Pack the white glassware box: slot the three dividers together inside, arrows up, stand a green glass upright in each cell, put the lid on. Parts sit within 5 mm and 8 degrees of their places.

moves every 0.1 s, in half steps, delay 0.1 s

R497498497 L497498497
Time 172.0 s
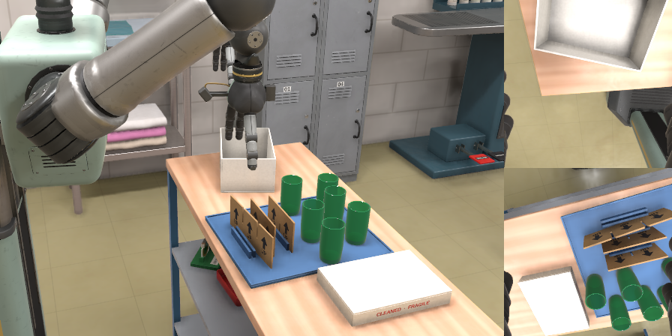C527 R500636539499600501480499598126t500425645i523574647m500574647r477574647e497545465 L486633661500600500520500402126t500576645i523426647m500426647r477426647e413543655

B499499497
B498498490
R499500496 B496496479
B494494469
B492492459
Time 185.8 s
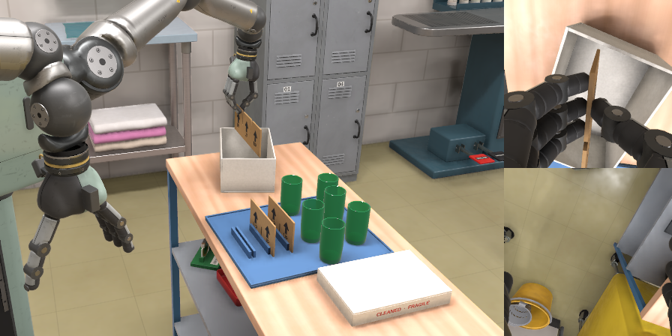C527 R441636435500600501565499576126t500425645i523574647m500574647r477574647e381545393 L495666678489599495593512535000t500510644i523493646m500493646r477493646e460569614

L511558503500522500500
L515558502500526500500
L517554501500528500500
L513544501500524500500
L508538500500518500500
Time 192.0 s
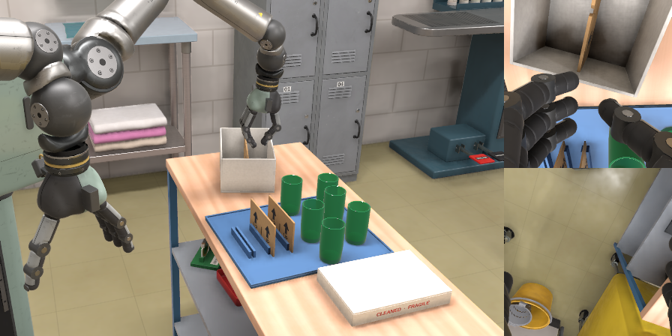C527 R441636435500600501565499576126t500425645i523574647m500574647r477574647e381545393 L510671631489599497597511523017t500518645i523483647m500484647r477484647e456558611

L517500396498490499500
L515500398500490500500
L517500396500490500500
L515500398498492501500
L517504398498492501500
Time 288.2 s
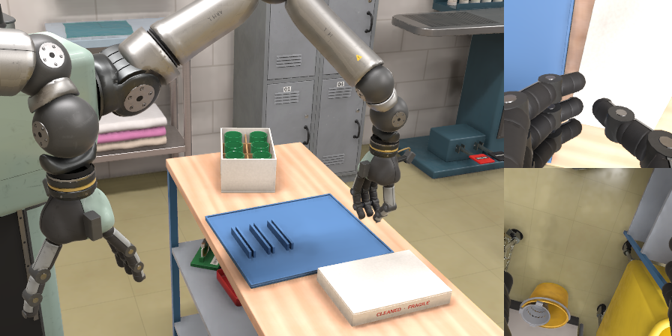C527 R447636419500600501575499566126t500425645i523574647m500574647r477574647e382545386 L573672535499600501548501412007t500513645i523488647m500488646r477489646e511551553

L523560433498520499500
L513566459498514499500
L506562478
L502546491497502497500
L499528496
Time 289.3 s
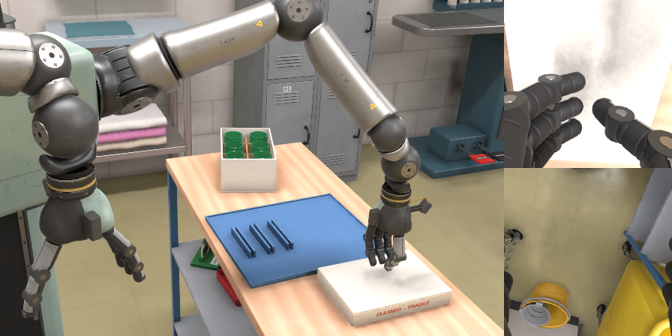C527 R447636419500600501575499566126t500425645i523574647m500574647r477574647e381545386 L578691521500600499535499407007t500513645i523488647m500488646r477489646e522567541

Lt500545504i500460505m500460505r500460505
Lt500571492i500427492m500428492r500427492
Lt500571481i500428481m500428481r500428481
Lt500550480i500448478m500448478r500448478
Lt500531481i500474484m500473483r500473483
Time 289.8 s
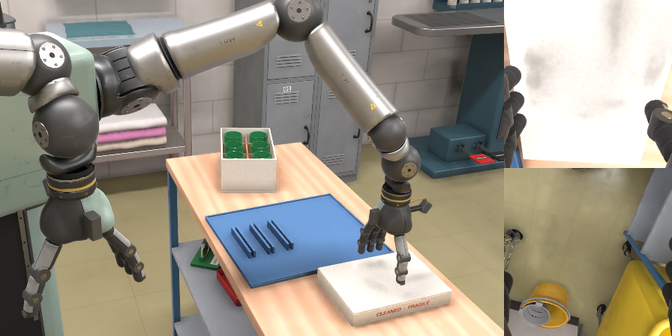C527 R447636419500600501575499566126t500425645i523574647m500574647r477574647e381545386 L578692521500600499536499407126t500571645i523424645m500425645r477425645e522567541

Lt500517487i500489491
hold
Li500498498
hold
hold
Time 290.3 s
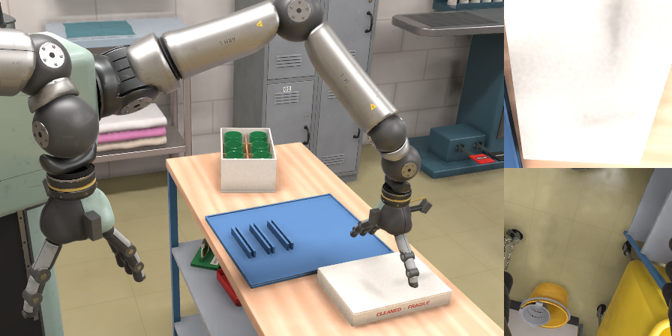C527 R447636419500600501575499566126t500425645i523574647m500574647r477574647e381545386 L578692521500600499536499407126t500601626i523399630m500399629r477398629e522567541

L498508499
L498522499
L498540501
L498550501
L498546501
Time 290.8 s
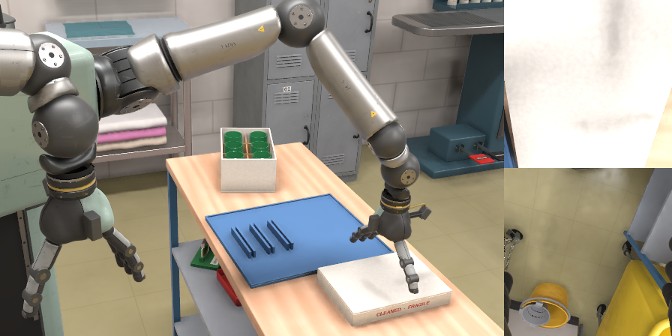C527 R447636419500600501575499566126t500425645i523574647m500574647r477574647e381545386 L578697521500600499535500407126t500603625i523398629m500399629r477398629e524570539

L498536501
L498524501
L498514499
hold
hold
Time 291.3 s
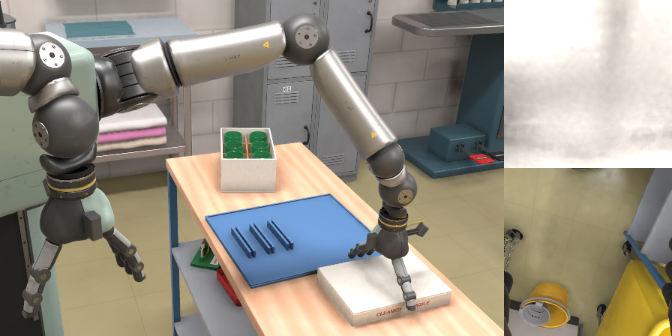C527 R447636419500600501575499566126t500425645i523574647m500574647r477574647e381545386 L579706521500600499536499407126t500603625i523398629m500399629r477398629e526578537

hold
L496498501
Lt500498502i500502501m500502501r500502501
Lt500495505i500506504m500506504r500506504
Lt500491508i500509506m500509506r500509506
Lt500489510i500511507m500511507r500511507
Lt500488510i500512508m500512508r500512508
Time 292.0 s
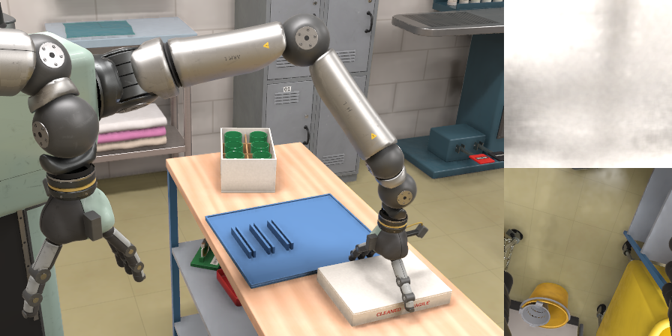C527 R447636419500600501575499566126t500425645i523574647m500574647r477574647e381545386 L579707521500600499535499407126t500599628i523403632m500404633r477403632e526578537

Lt500488509i500510506m500510506r500510506
Lt500496502i500498498m500504502r500498498
L498500501t500493504i500499498m500505502r500499498
Lt500490506i500501500m500507504r500501500
Lt500489506i500504502r500504502
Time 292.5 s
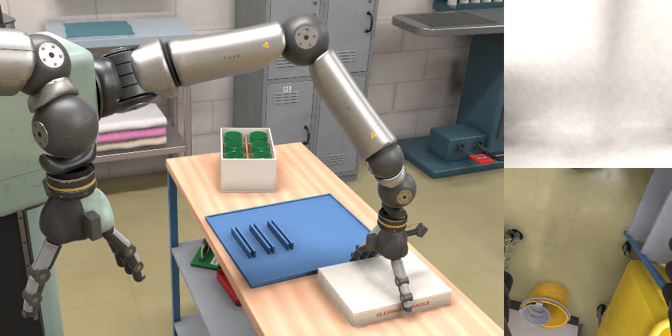C527 R447636419500600501575499566126t500425645i523574647m500574647r477574647e382545386 L579707521500600499535499407126t500593633i523409635m500410636r477409635e526578538

L496496501t500490506m500508505
L496484501m500509505
L498470501
L497446503
L492424508502498499500
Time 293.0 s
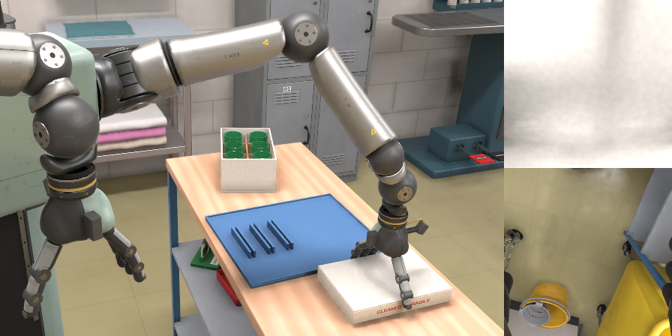C527 R447636419500600501575499566126t500425645i523574647m500574647r477574647e382545386 L579704521500600499536499407126t500592634i523410636m500410636r477409635e525575538

L483410521500494500500
L475404536500490500500
L466416555500486500500t500492505i500504503r500504503
L460428571500482500500
L452448582500478500500
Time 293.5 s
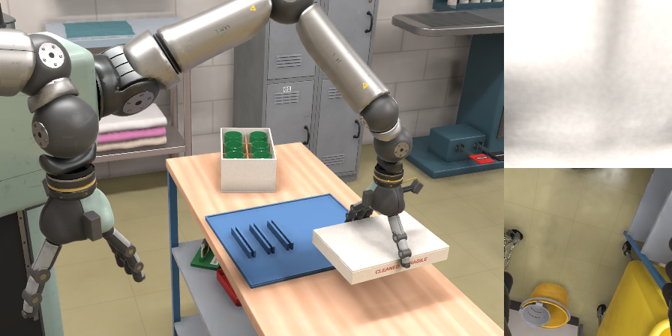C527 R447636419500600501575499566126t500425645i523574647m500574647r477574647e381545386 L574682529501600499542499409126t500592634i523410636m500410637r477410636e516558549

L448464587499476498500
L444478590499476498500e452470553
L445486592500476500500
L445492594500476500500
L444496597500474500500
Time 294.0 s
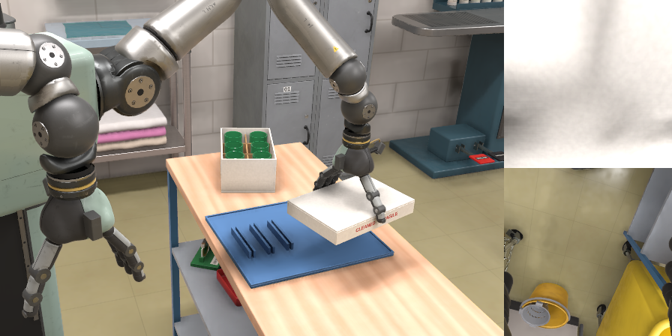C527 R447636419500600501575499566126t500425645i523574647m500574647r477574647e381545386 L560673553502600499561497421126t500592634i523410636m500410637r477410636e502548566

L445498594499476498500
L446498596501476498500
L443498595502474499500
L443498595500474500500
L444498597499474498500t500493504
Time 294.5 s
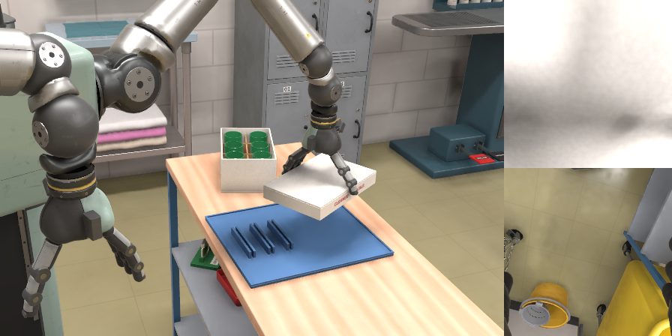C527 R447636419500600501575499566126t500425645i523574647m500574647r477574647e381545386 L546673579504600499578496437126t500592634i523410636m500410637r477410636e490544576

L446498596501476498500
L444498597501476498500
L445500594502476499500
L445498594502474499500
L445498594501474498500
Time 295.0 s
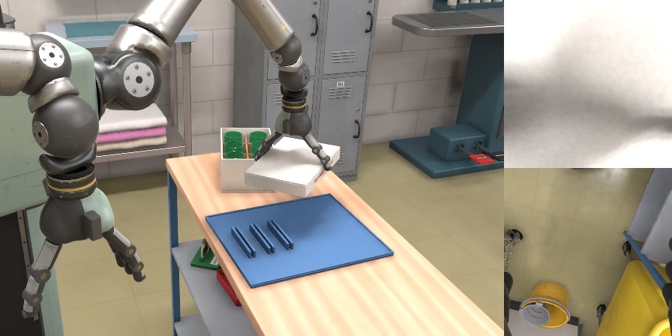C527 R447636419500600501575499566126t500425645i523574647m500574647r477574647e382545386 L531674605505600500590495458126t500593633i523410637m500411637r477410637e480543583

L443498595501476498500
L444498597501476498500
L445498594499474498500
L445500594499474498500t500492505m500506503
L446500596502476499500
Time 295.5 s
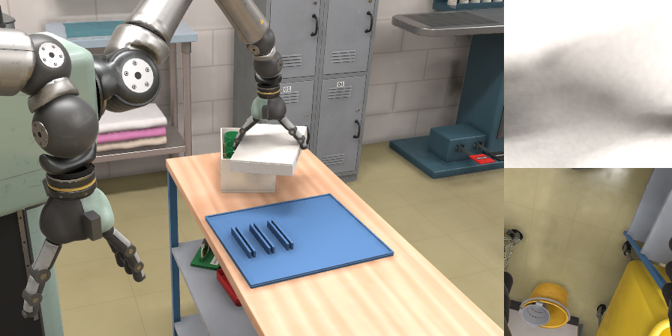C527 R447636419500600501575499566126t500425645i523574647m500574647r477574647e382545386 L516674631507600502598493480126t500593633i523410637m500411637r477410637e471545590

L447498592502476499500
L450498582501478498500
L456498573501480498500
L469498552502486499500
L480498533502492499500
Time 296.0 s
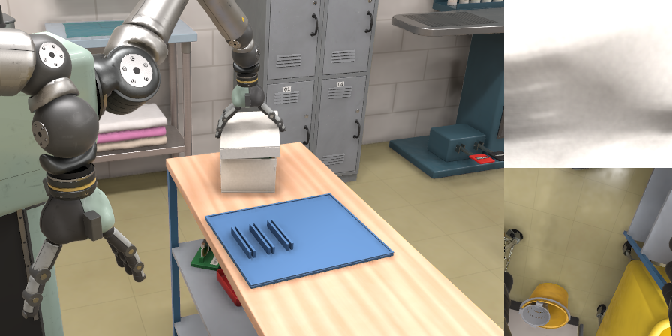C527 R447636419500600501575499566126t500425645i523574647m500574647r477574647e382545386 L503674654508600504600492502126t500593633i523410637m500411637r477410637e465552598

L490498515
L495498505
hold
hold
L498508499500498500500
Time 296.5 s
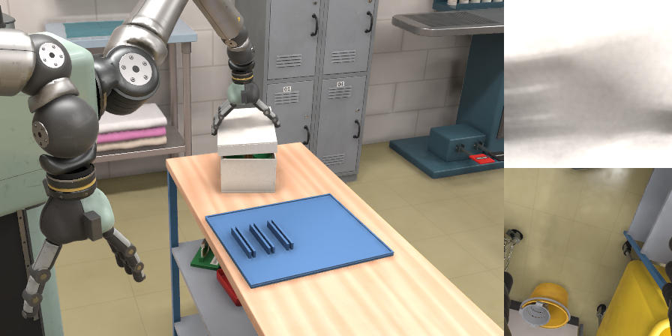C527 R447636419500600501575499566126t500425645i523574647m500574647r477574647e382545386 L500674659508600505600492506126t500593633i523410637m500411637r477410637e464554599

L498518499
L498522501
L499518502
L502512506
L507506509498500501500
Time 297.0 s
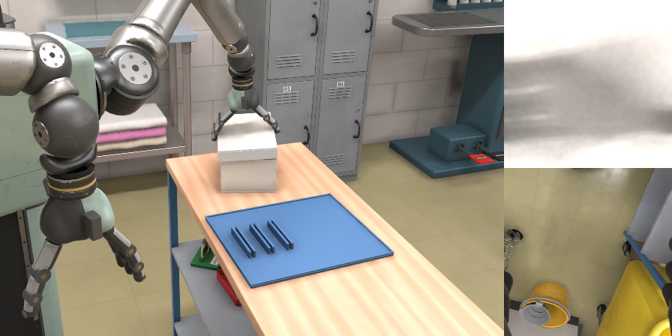C527 R447636419500600501575499566126t500425645i523574647m500574647r477574647e382545386 L500679659508600505599492507126t500593633i523410637m500411637r477410637e465556601

L505502509499500502500
L502504506
L501508502499500502500
L501510502495500505500
L501516502495500505500
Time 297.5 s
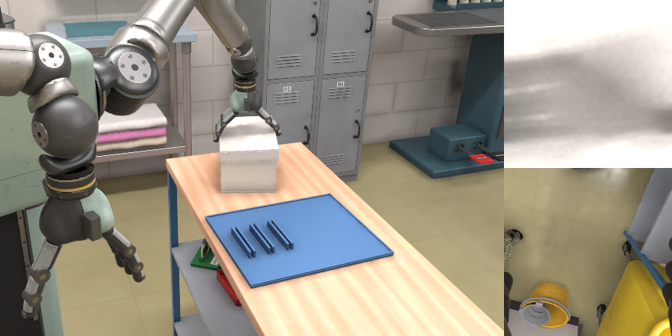C527 R447636419500600501575499566126t500425645i523574647m500574647r477574647e382545386 L502681660505600503600495507126t500592634i523410637m500411637r477410636e467560602

L500520500495500505500
L498518499497500505500
L498516499497500503500
L496514501
L498512499
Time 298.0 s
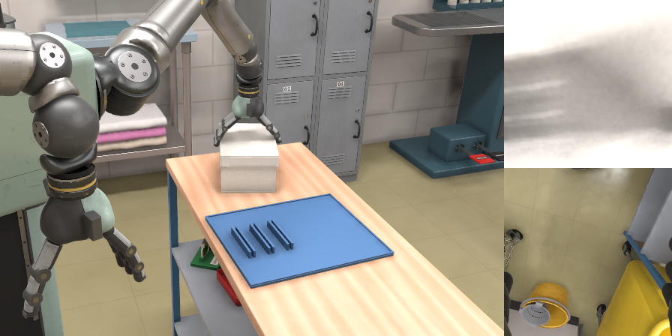C527 R447636419500600501575499566126t500425645i523574647m500574647r477574647e382545386 L502686661500600499600500507126t500592634i523410637m500411637r477410636e471565603

L496508499
L496504501
L498502501
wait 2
Lt500496502i500502501m500503502r500502501
Lt500499500i500500501m500500501r500500501
Lt500501500i500499500m500499500r500499500
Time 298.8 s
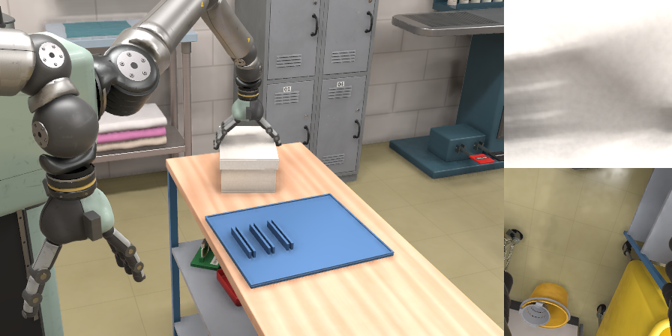C527 R447636419500600501575499566126t500425645i523574647m500574647r477574647e382545386 L502688660500600499600500507126t500593633i523409636m500409636r477409636e471567604

Lt500501499i500499499m500500499r500499499
Lt500501499m500500499
Lt500501499i500499499m500499499r500499499
Lt500505495i500495496m500494496r500495496
Lt500508492i500491494m500491494r500491494
Lt500507494i500493495m500493495r500493495
Lt500503498i500495497m500495497r500495497
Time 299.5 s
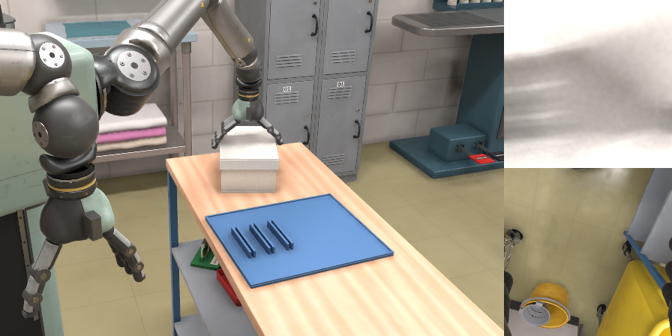C527 R447636419500600501575499566126t500425645i523574647m500574647r477574647e382545386 L502688660500600499600500507126t500599627i523403632m500403632r477403632e471567604

Lm500497498
hold
L498492501
L498480501
L496460499
L496438499
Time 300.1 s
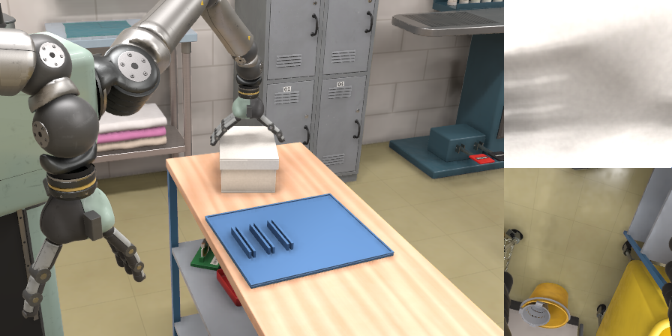C527 R447636419500600501575499566126t500425645i523574647m500574647r477574647e382545386 L502686661501600499600499507126t500601626i523400630m500400630r477400630e471566603

L498422499e485454483
L498414501
L496418501
L498430501
L498446501
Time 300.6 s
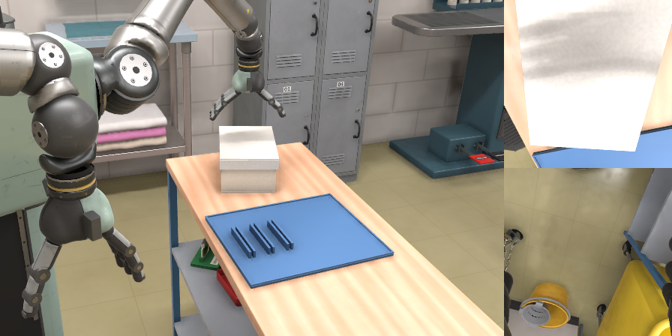C527 R447636419500600501575499566126t500425645i523574647m500574647r477574647e382545386 L502665661501600499600499507126t500601626i523400630m500400630r477400630e468553598

L498462501
L498478499
hold
hold
hold
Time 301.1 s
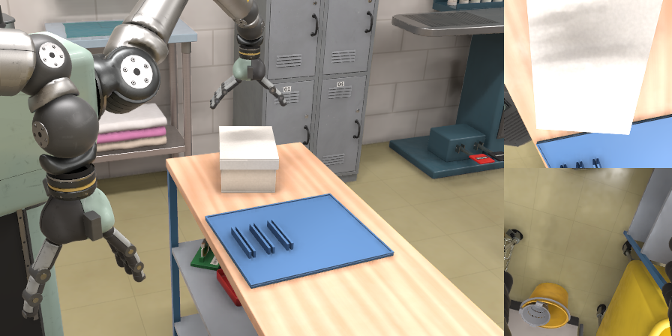C527 R447636419500600501575499566126t500425645i523574647m500574647r477574647e382545386 L502658660501600499600499507126t500601626i523400630m500400630r477400630e467549595

hold
hold
hold
hold
hold
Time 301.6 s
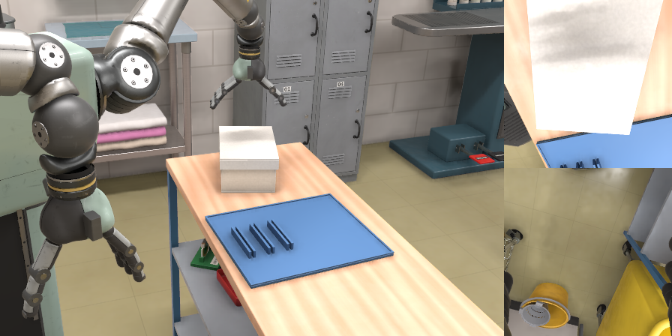C527 R447636419500600501575499566126t500425645i523574647m500574647r477574647e382545386 L502658660501600499600500507126t500601626i523400630m500400630r477400630e467549595

hold
hold
hold
hold
hold
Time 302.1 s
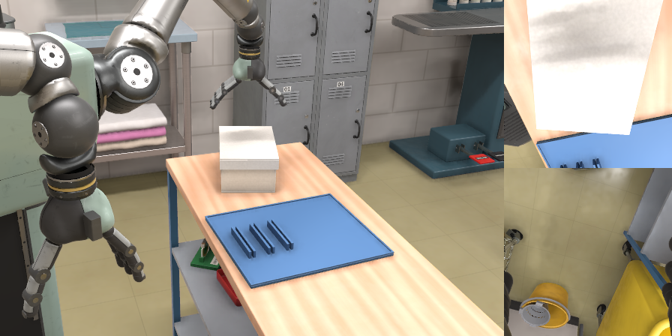C527 R447636419500600501575499566126t500425645i523574647m500574647r477574647e382545386 L502658660501600499600500507126t500601626i523400630m500400630r477400630e467549595

done
